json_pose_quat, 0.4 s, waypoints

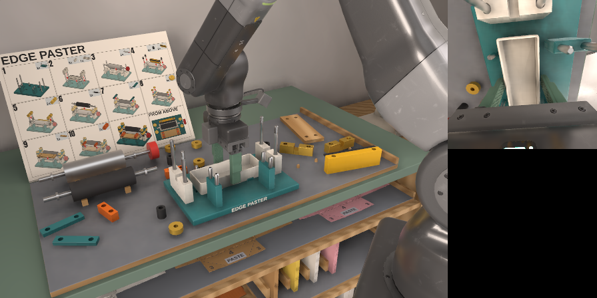R 488 -152 872, 0 0 -100, -84 55 0, 65. Base. Camera 122 483 1319, 44 -76 -48, -87 -49 -4
{"arm": {"position": [0.488, -0.152, 0.872], "rotation": [0.001, -0.477, 0.879, -0.001], "gripper": 0.065}, "base": [0.000, 0.000, 0.000]}

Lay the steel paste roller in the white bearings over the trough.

{"arm": {"position": [0.523, -0.139, 0.951], "rotation": [0.001, -0.477, 0.879, -0.002], "gripper": 0.058}}
